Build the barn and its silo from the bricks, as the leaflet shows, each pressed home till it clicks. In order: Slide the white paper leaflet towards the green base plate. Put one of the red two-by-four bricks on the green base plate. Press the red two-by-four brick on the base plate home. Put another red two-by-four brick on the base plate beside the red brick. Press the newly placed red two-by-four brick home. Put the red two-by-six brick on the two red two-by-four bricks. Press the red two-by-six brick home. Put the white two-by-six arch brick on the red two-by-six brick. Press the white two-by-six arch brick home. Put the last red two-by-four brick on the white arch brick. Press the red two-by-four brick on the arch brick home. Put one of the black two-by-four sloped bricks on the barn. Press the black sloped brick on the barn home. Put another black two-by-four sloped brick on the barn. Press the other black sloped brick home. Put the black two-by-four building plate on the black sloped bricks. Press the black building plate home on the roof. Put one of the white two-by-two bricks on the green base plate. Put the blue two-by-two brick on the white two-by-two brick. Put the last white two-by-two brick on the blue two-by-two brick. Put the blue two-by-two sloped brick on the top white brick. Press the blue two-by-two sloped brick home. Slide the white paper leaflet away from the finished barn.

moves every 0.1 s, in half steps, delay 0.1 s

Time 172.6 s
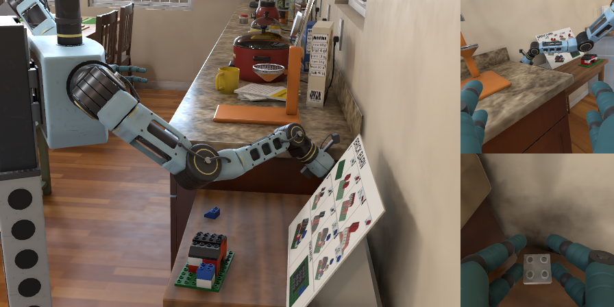C521 R583657618575564517522500402021t518481631i519518631m481522632r481478632e483625559 L420611711575507434434521428112t519566631i519434631m481434631r481566631e343550712

R498492499m500493499r500507499
R500482497m500492498r500508498
R500464497r500509498
R500442497m500491497r500509497
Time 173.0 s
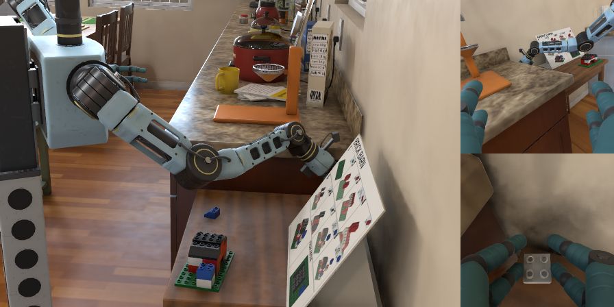C521 R583654618575564517522500402021t518481631i519518631m481522632r481478633e483624559 L420611711575507434434521428112t519566631i519434631m481434631r481566631e343550712

R497426495m500490497r500510497
R494418492
R482426478500496500500m500489497r500511496
R466440457500488500500m500489496r500512496e496500438
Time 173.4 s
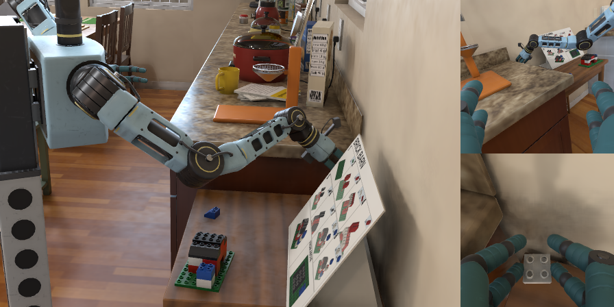C521 R582642617575564517523500403021t518481631i519518631m481521632r481478632e485622557 L420611711575507434434521428112t519566631i519434631m481434631r481566631e343550712

R447462431500482500500m500488496e480510401
R430478412500476500500r500512496
R420490402500472500500m500487496r500513495
R417494396500470500500
